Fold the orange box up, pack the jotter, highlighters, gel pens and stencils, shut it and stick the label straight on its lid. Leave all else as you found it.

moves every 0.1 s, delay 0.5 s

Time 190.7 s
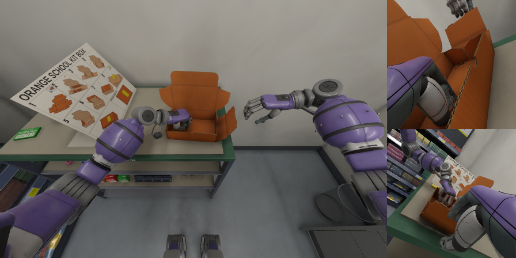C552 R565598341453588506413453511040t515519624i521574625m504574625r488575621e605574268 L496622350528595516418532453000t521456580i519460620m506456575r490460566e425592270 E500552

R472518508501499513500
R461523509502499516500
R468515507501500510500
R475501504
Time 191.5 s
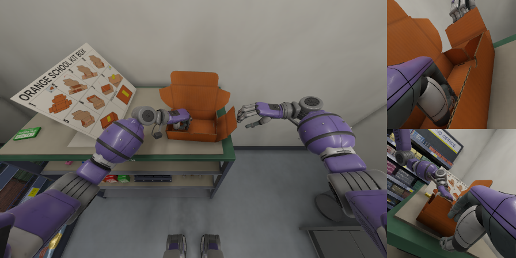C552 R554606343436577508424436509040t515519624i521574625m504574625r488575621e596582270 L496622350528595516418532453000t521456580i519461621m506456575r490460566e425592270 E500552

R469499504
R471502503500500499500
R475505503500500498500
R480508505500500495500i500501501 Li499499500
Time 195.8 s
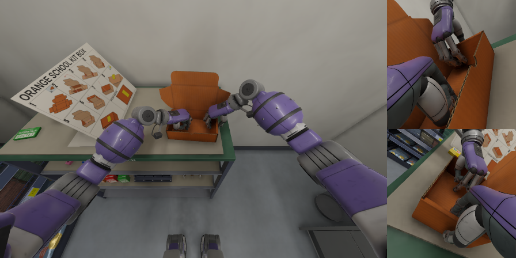C552 R528618349500600500401500512020t515532623i521567625m504568625r487567621e585577285 L496622350528595516418532453000t521456580i519460621m506456575r490460566e425592270 E500552

hold
Rt502521492i499483495m501491497
R503501501
Rt502522491i499482494m500491497r500496499 Li499499501
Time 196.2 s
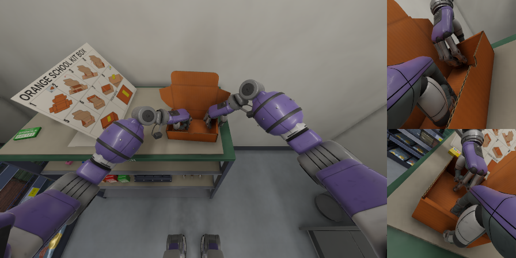C552 R528618349500600500401500512019t515533623i521566625m504568625r487567621e585577285 L496622350528595516418532453000t521456580i519460621m506456575r490460566e425592270 E500552

Rt503523490i500482494 Li499498501
Rt503526489i500480493m500489496r500496499
Li499499500
Rt503526488i499481493m500491497r500497500 Li499498501
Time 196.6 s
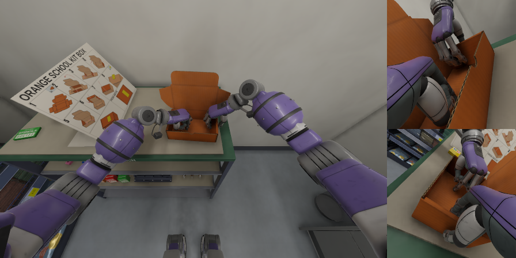C552 R528618349500600500401500512018t515533623i521566625m505567625r488567621e585577285 L496622350528595516418532453000t521456580i519461621m506456575r490460566e425592270 E500552

Rt503526488i499483494m500492498 Li498496501
Rt503526487i498483493m500493498 Li498495502
Rt503527487i498482493m500492498r500498500
Rt504530485i498481492m500491497r500498500 Li498495502
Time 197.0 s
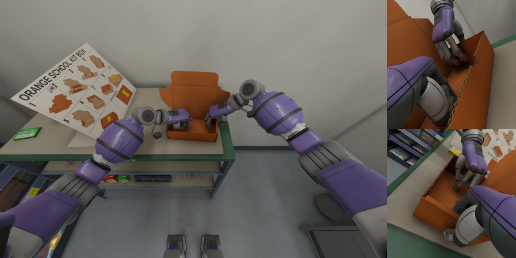C552 R529619349500600500401500512010t516537622i521561624m504563624r488564620e585577285 L496622350528595516418532453000t521456580i519461621m506456575r490460566e425592270 E500552

R498500500t502518493i500489496m500495498r500499500
R498501498t501502499i502499499m500500499r500501500
R499501498t502499500i503501500m501502500r500502500
Ri501502500m501502500r500503500
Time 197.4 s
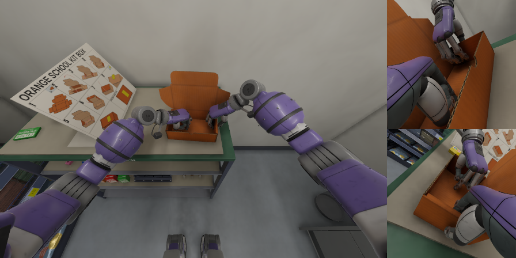C552 R529619349500600500401500512004t516539622i520557624m504559623r488561620e585577284 L496622350528595516418532453000t521456580i519460621m506456575r490460566e425592270 E500552

R499498499t502499500i501502500m500502500r500503500
R499495500t501498500i501503500m500503500r500504500 Li498496502
R499488501t500491500i501507500m500507500r500507501
R500479502t500488501i501507501m500507501r500505501
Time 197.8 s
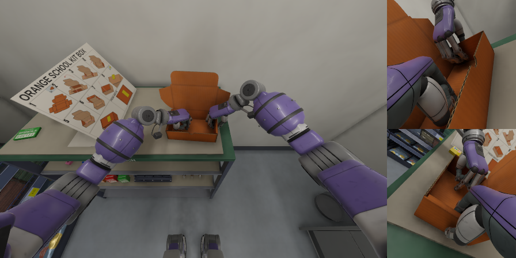C552 R529619348500600500401500512007t514537622i520558624m504559623r488561620e586577284 L496622350528595516418532453000t521456580i519460621m506456575r490460566e425592270 E500552

R500471502t500490501i500506501
R500469501t500495501m500503501r500501500
R504475500i500502501
R512485498m500501501
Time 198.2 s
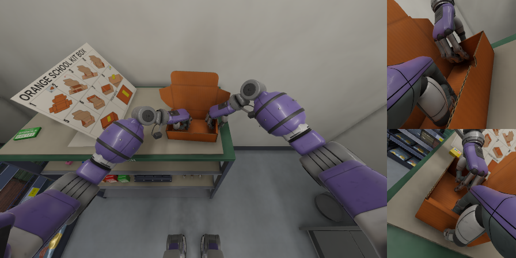C552 R529616348500600500401500512014t516534623i521562624m504563624r488566621e587577284 L496622350528595516418532453000t521456580i519460621m506456575r490460566e425592270 E500552

R515497497i500501500
R509506498
R503510500
R500510501
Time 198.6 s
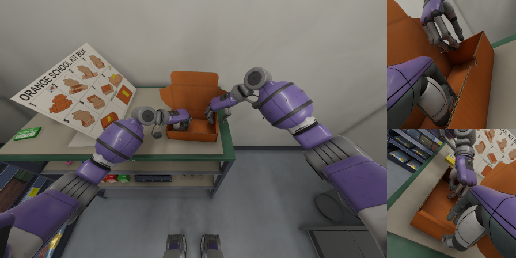C552 R529605348500600500401500512029t515524624i521568625m504569625r488569621e588574286 L496622350528595516418532453000t521456580i519460621m506456575r490460566e425592270 E500552

R499507502
R500507501
hold
Rm499503502
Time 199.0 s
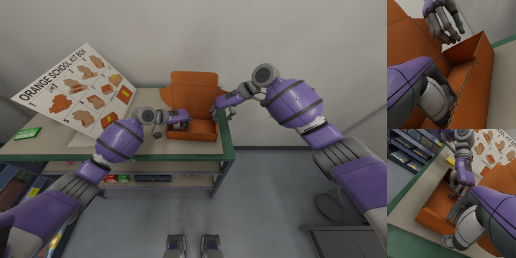C552 R533604346500600500401500512030t515524624i521569625m504569625r488569621e591573284 L496622350528595516418532453000t521456580i519460621m506456575r490460566e425592270 E500552

hold
R501507501m499504502
R501511502m500504503
R501515502m500505503
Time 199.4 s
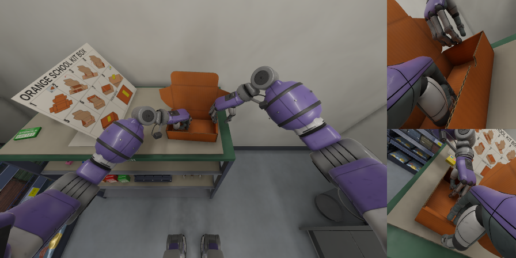C552 R533606347499600501401499512029t515524624i521569625m504567624r488569621e591573284 L496622350528595516418532453000t521456580i519460621m506456575r490460566e425592270 E500552

R502519501m499506504
R503520501m499507505
hold
R505514501m499509507
R505508501m499510508
R505503501m499511508
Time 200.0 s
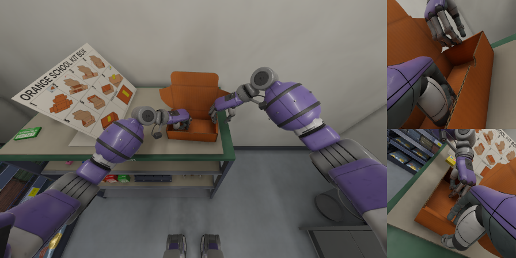C552 R533606347498600501401498512028t515524624i521569625m504566622r488569621e591574284 L496622350528595516418532453000t521456580i518459621m506456575r490460566e425592270 E500552

R504500501m499512508
R502499501m499512507
R500500502
R499503502
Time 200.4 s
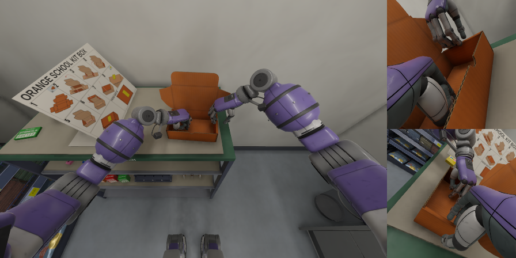C552 R532607347498600502401497511028t515524624i521569625m504565621r488569621e591574284 L496622350528595516418532453000t521456580i518459622m506456575r490460566e425592271 E500552

R499505502m500497497
R500507501m501493496
R500511501m501492495
R501514501e502501498
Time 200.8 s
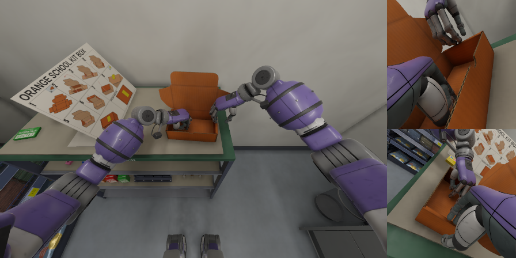C552 R533605346499600501401499512031t515524624i521569625m504570627r488569621e591573284 L496622350528595516418532453000t521456580i519460621m506456575r490460566e425592270 E500552

R502517500m500496498 Li498496502
R503517500i500502502m500497499
hold
Rm500496499r500498500
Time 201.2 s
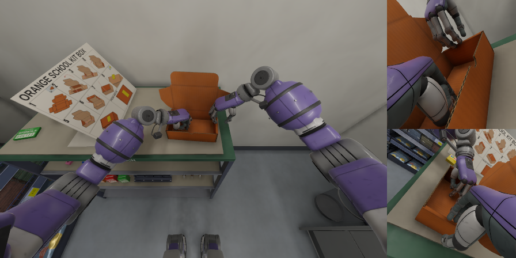C552 R533606347500600500401500512032t515524624i521569625m503574628r488569621e591573284 L496622350528595516418532453000t521456580i519460621m506456575r490460566e425592270 E500552

Rm500495499r500497500
Ri500497499 Li498495501
R501503502i500496499m500494499r500496500 Li498495502
R496500502 Li498494502
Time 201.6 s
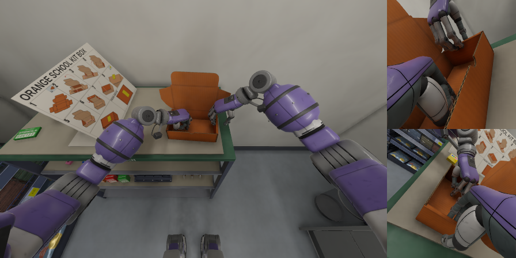C552 R533610346499600500401499512032t515524624i521572626m504572625r488572621e591574283 L496622350528595516418532453000t521456580i518460622m506456575r490460566e425592270 E500552

R494494502i500496499m500494499r500496500 Li498493503
R496486502i500498499 Li498494502
R501479501i500501500m500499500r500501500 Li498494502
R508476500m500503500 Li498493502
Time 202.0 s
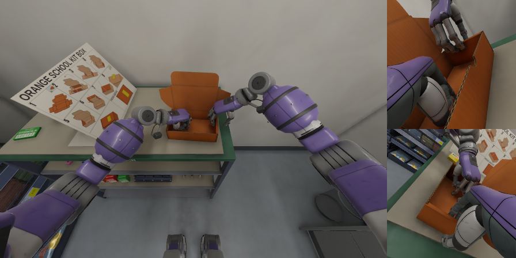C552 R533610346499600501401499511032t515524624i521571626m504572625r488572622e591574283 L496622350528595516418532453000t521456580i518459621m506456575r490460566e425592270 E500552

R513479500499505503500m500504501 Li497492502
R517486499498513511500 Li497491502
R519493497497520517500 Li497491503
R521494495496523519500 Li497490503
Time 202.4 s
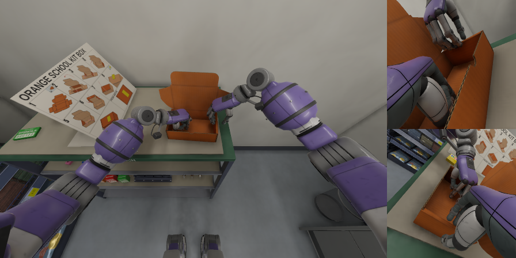C552 R531605347500600500401500512027t515524624i521568625m504566624r488568622e590572285 L496622350528595516418532453000t521457581i518458622m506456575r490460566e425592270 E500552

R520494495496524519500
R519495496496524519500 Li496489503
R519495496496524520500
R520495495496523520500 Li496488503
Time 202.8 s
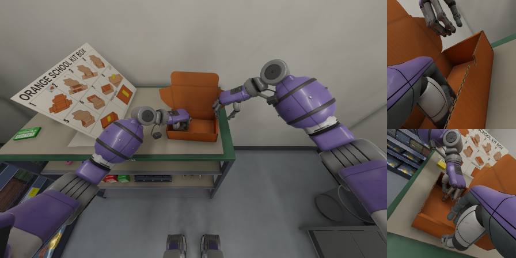C552 R537598345487599499405488528030t515524624i521569625m504569625r488570622e597573279 L496622350528595516418532453000t521457581i518458622m506456575r490460566e425592270 E500552

R520495495496523519500 Li496488503
R519495495496523519500 Li496487503
R515497496497519516500 Li496486503
R508499498498511508500 Li496486504
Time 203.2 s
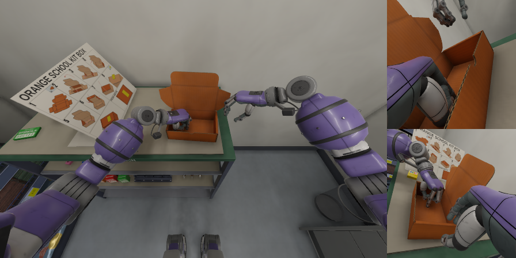C552 R543595344464593502423469555030t515524624i521569625m504569625r488570622e604576267 L496622350528595516418532453000t521457581i518457623m506456575r490460566e425592270 E500552

Li495485504
R501501502500500500500 Li495485503
Li495485503
hold
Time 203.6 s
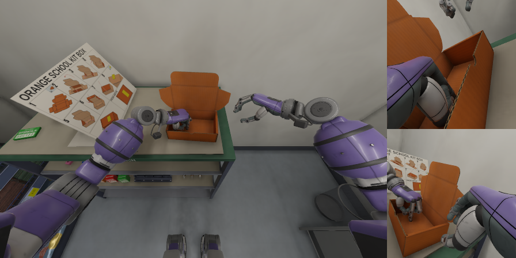C552 R550591341442580514456455578030t515524624i521569625m504569625r488570622e609579250 L496622350528595516418532453000t521457581i518456623m506456575r490460566e425592270 E500552

Rt503501501i500504500
Rt524512499i501519501m500511503r500504501
Rt545532488i503543495m500536503r498523502 Li496490502
Rt548551471i505561479m500567489r497545497
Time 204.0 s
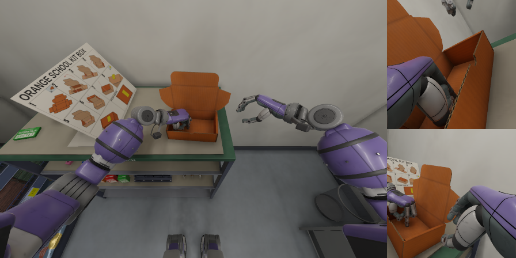C552 R551591341439578517463454580030t515524624i521569625m504569625r488570622e610580245 L495622350528595516418532453000t521456580i517449625m506456575r490460566e425592270 E500552

Rt527561457i505555470m500565480r495564479 Li497491502
Rt497554458i503532477r496552475
Rt488532475 Li496491502
Rt490512491i499498503m501508493r500506495
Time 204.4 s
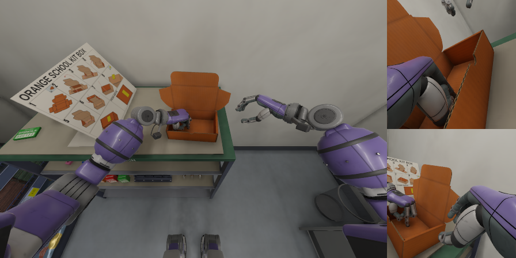C552 R551591341439578517463454580033t529529625i521580626m504575627r488572622e610580245 L495622350528595516418532453000t521456580i517449625m506456575r490460566e425592270 E500552

Rt497496504i494479518m500486509r501491507
Rt495481512i491447529m500436516r502456520 Li497493501
Rt486467513i491421523m501401488r505414502 Li497494501
Rt473457505i496431509m502416460r507412466 Li498496501
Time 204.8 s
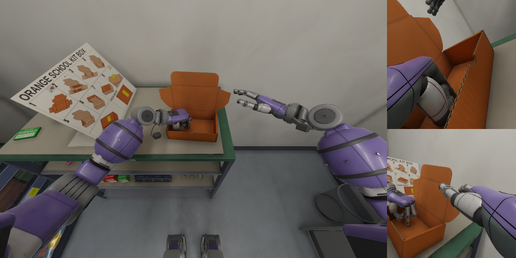C552 R551591341439578517463454580032t566596579i526641599m504645610r482639604e610580245 L495622350528595516418532453000t521456580i517449626m506456575r490460566e425592270 E500552

R500501501t469460494i500459499m503458454r506442450 Li498497500
Rt477472493
Rt489487496i500496499m500497491 Li498499500
Rt495497497i500497499m500499495r500500494
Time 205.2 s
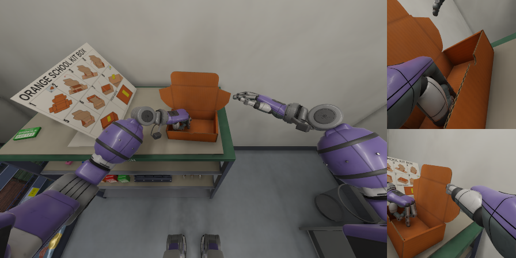C552 R551591341440578517463454580002t556592584i519609623m504608625r483616617e610580245 L495622350528595516418532453000t521456580i516447626m506456575r490460566e425592270 E500552

R498499513497499500500t498498499r500501495 Li499500500
R495495536492497500500t498498499
R492494556488495499500t498499498i500498500 Li499501499
R489496563489495499500i500499500
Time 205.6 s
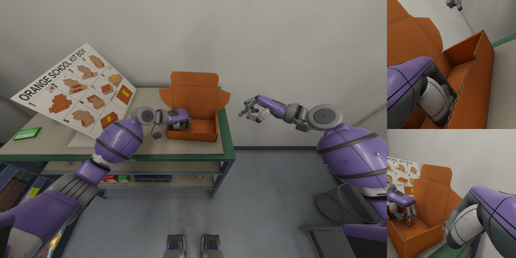C552 R551591341440578517463454580000t524546583i517552626m506544578r490539571e610580245 L496622350528595517418532453000t521456580i516448625m506456575r490460566e425592270 E500552

R485500552492497499500 Li499502499
R478503534
R478505510501501500500 Li500503499
R486505482507503500500i500501500 Li500505498
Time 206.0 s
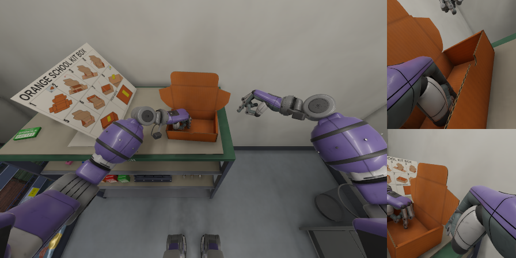C552 R550590350439579509460460582000t522544582i517548625m506543575r490540566e608580253 L496622350528595517418532453000t521456580i516448625m506456575r490460566e425592270 E500552

R494504467511505500500 Li500506498
R494503469512505500500 Li501508497
R490503477511505501500 Li501509497
R486502483511504501500i500502501 Li501510497
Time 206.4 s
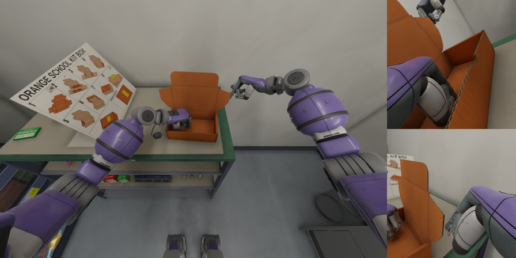C552 R542590367439579499456468584000t521544580i517547624m506543575r490540566e596576277 L496622350528595517418532453000t521456580i517448625m506456575r490460566e425592270 E500552

R484501487512504501500i500502501 Li502510496
R481500491512503501500i500501500 Li501507497
R479500495512505501500i500497499 Li502511495
R478499499513509501500i500497499 Li501508497
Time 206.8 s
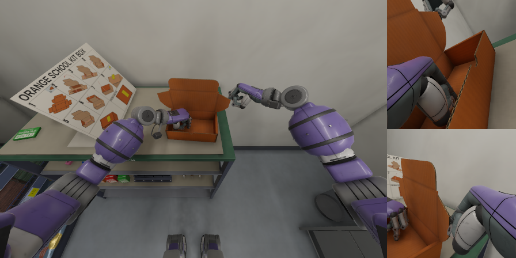C552 R539591357440579514462456581000t521544580i517550625m506543575r490540566e600582265 L496622350528595517418533453000t521456580i517450625m506456575r490460566e425592270 E500552

R477499503514512501500i501495499
R477498507515514501500 Li502510496
R479499511515515500500 Li502512495
R481501515515516499500 Li502513494
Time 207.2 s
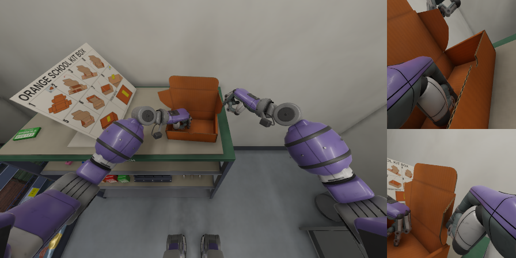C552 R533591353441574531467443575000t521544580i517550625m506543575r490540566e599587256 L496622350528595517418533453000t521456580i517451625m506456575r490460566e425592270 E500552

R484502518515516498500
R486504521515514498500
R491504513512511498500
R497503494 Li502511495
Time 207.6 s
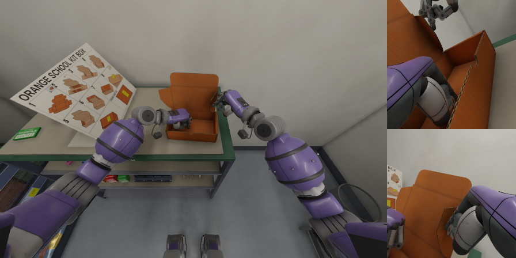C552 R524590355447565555480428566000t521544580i518544623m506543575r490540566e587597250 L496622350528595517418533453000t521456580i517451625m506456575r490460566e425592270 E500552

R509502476499500500500i499502500
R522501467492493500500
R529501470485486501500i499502501
R531500480480480501500e592463511
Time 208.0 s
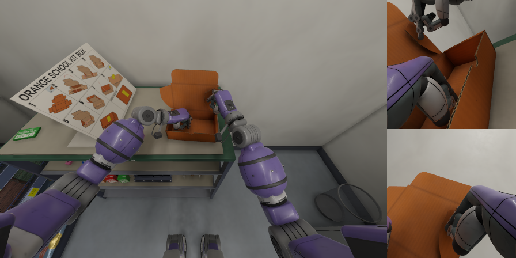C552 R519590363462552577490415552000t521544580i518544623m506543575r490540566e565606246 L496622350528594517418533453000t521456580i517452624m506456575r490460566e425592270 E500552

R530500488478478500500
R527501489477478496500i500502501
R521501485480479490500
R507500478488482481500
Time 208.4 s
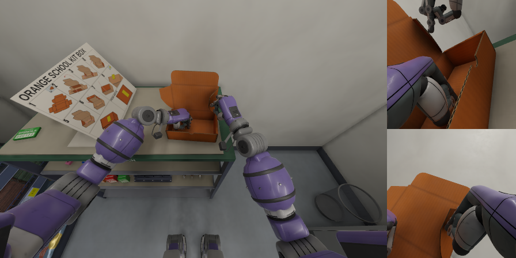C552 R525591353460555573488418555000t521544580i518545623m506543575r490540566e567607238 L496622350528594517418533453000t521456580i517452624m506456575r490460566e425592270 E500552

R495501473494483473500
R489502471497484470500
R490502475498487473500
R495501486499493485500
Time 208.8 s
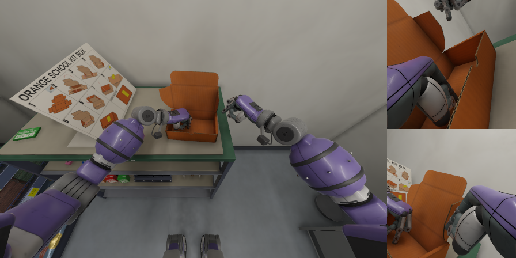C552 R536592344446576535463441571000t521544580i518547624m506543575r490540566e609580247 L496622350528595517418533453000t521456580i517453624m506456575r490460566e425592270 E500552

hold
hold
R500500501500500500500
hold
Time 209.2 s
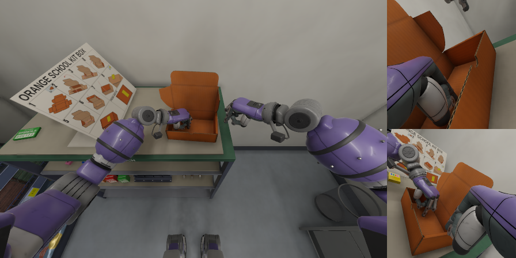C552 R534593332473594521429466562000t521544580i518548624m506543575r490540566e614571254 L496622350528594517418533453000t521456580i517453624m506456575r490460566e425592270 E500552

hold
hold
L504495494
L509480489
L508462486i500503499
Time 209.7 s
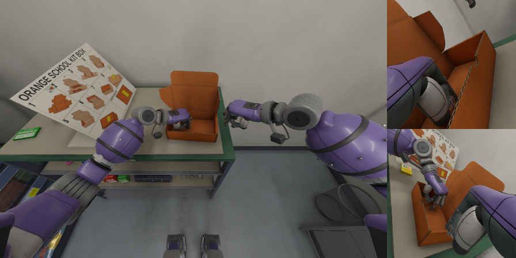C552 R534593331476595520427469561000t521544580i518548624m506543575r490540566e614570255 L496622350528594517418533453000t521456580i517453624m506456575r490460566e425592270 E500552

L500453483i498492504
L480449479i498491504
L460452479499499499500i499493503
L449465492495495491500e467488482
L447483507490491483500e478495480
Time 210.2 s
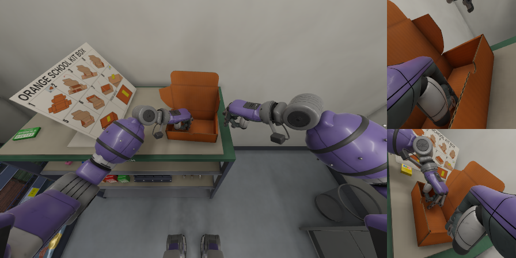C552 R534593331476595520427469561000t521544580i518548624m506543575r490540566e614570255 L499616347527595516418531453000t521456580i519463620m506456575r490460566e424591270 E500552

L448494517488489479500
L448495519488488479500
L453496516489489480500
L460497513491491483500
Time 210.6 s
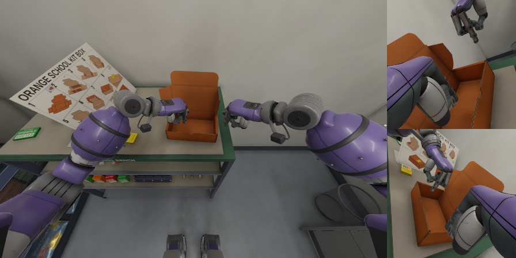C552 R534593331476595520427469561000t521544580i518548624m506543575r490540566e614570255 L488596339528595516419532451000t521456580i517453624m506456575r490460566e412586266 E500552

L475499508495494490500
L491500503498498497500
hold
hold
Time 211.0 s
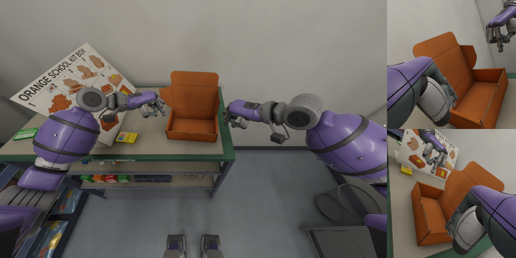C552 R534593331476595520427469561000t521544580i518548624m506543575r490540566e614570255 L468592345552585507439543434000t521456580i517452624m506456575r490460566e407586260 E500552

R471505507 L501497526494503501500
R444511515 L501494547490505502500
R437523525 L501494539492504502500
R448535528 L500499514
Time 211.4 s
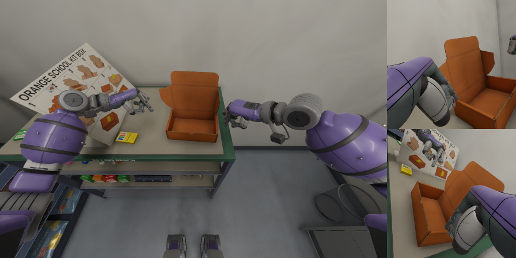C552 R535593331476595520427469561000t521544580i518548624m506543575r490540566e614570255 L459591348563578506450546427000t521456580i517452624m506456575r490460566e407586259 E500552

R461544525 L500499500
R474547522 L501499501
R489541517 L503501522497501501500
R497534511 L507502542494502501500
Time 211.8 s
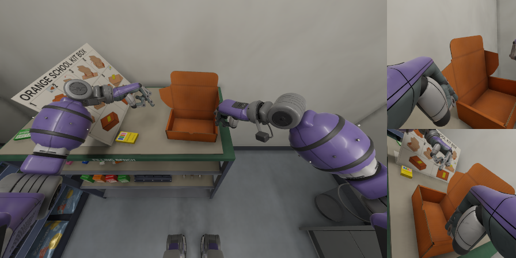C552 R520596335476595520427469561000t521544580i518548624m506543575r490540566e600581266 L460589360562579496446539426000t521456580i518452624m506456575r490460566e412579275 E500552

R501524507 L517501538495502501500
R501519504 L525504520
R500511501 L518505493503498500500
R501508499 L505503472508496499500
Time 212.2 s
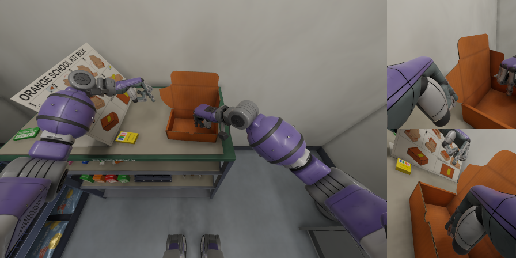C552 R506614346476595519427469561000t521545580i518548624m506543575r490540566e587588271 L460589362561579494445537425000t521456580i518453624m506456575r490460566e414577280 E500552

Ri499501500 L499503466511495498500
L502502472512495497500
L507502479511496497500
Ri499502501 L512501482511496497500
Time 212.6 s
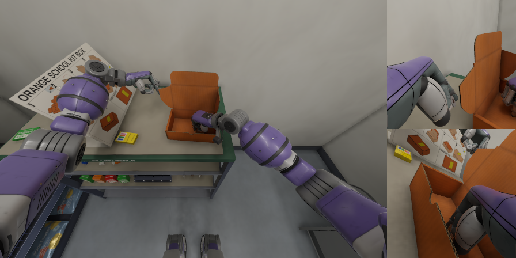C552 R505622348476595520427469561000t521545580i518547624m506543575r490540566e585589270 L466590374560579488442532425000t521456580i518452624m506456575r490460566e422570290 E500552

Ri499503501 L515500485512496497500
L518499489512496497500
L519498494512494497500
L522498497513490496500
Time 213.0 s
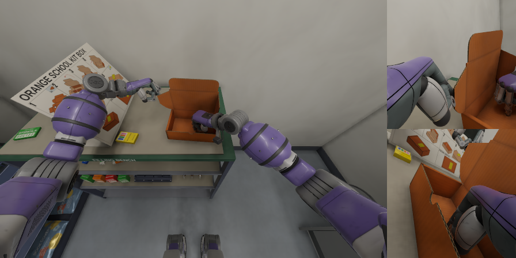C552 R506622349475595521428468561000t521545580i517546624m506543575r490540566e585589270 L468591364562579503448544426000t521456580i517451625m506456575r490460566e416583275 E500552

L522498501514487497500i499499500
Ri499503501 L523499504515485497500
L522500508516485498500
Ri499503501 L521501512516485498500i499498501
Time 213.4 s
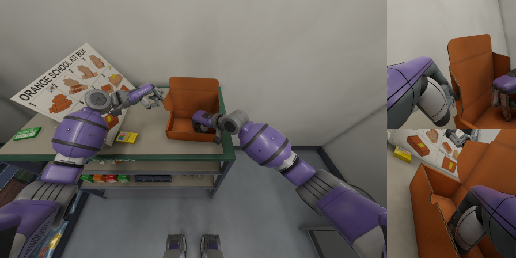C552 R505622349475595521428468561000t521545580i517547624m506543575r490540566e585589270 L473591358564574520454557432000t521456580i517453624m506456575r490460566e416590265 E500552

L519503518515486499500
L517504521514486499500i499497501
L511504516509491500500i499496501
L504503507504496500500
